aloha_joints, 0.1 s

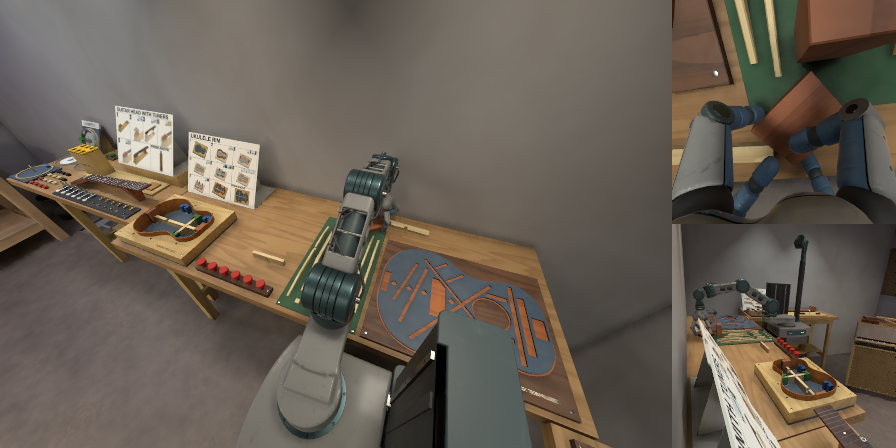R joints 86 5 52 59 6 71 -44, 49 -664 29, -4 4 -100, 60 -80 -5, 76, tips 0 -47 157, 21 0 125, 0 48 157, -21 0 124. Torso joints 576. Base. Head -69 43. Camera -31 85 694, 26 -68 -68, -94 -35 0
[1.493, 0.089, 0.908, 1.037, 0.111, 1.232, -0.761, 0.47, 0.000, -0.047, 0.157, 0.021, 0.000, 0.125, 0.000, 0.048, 0.157, -0.021, 0.000, 0.124, 0.576, 0.000, 0.000, 0.000, -1.210, 0.752]

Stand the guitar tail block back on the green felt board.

[1.491, 0.087, 0.890, 1.030, 0.118, 1.255, -0.765, 0.38, 0.000, -0.043, 0.157, 0.021, 0.000, 0.125, 0.000, 0.041, 0.156, -0.021, 0.000, 0.125, 0.576, 0.000, 0.000, 0.000, -1.209, 0.752]
